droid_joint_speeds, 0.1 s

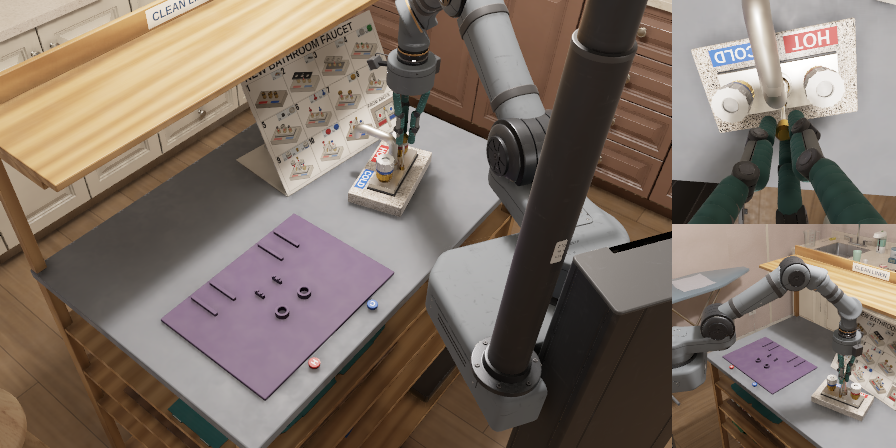R joints 1 -1 52 82 -14 53 85, 655 -4 141, 0 0 -100, 98 -17 -1, 15. Torso joints 891. Base. Camera -472 540 1072, 68 -23 -70, -32 -95 0

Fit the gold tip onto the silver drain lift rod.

[0.00, 0.01, 0.10, -0.03, 0.02, -0.08, 0.02, 0.95, 0.000, 0.000, 0.000, 0.00]
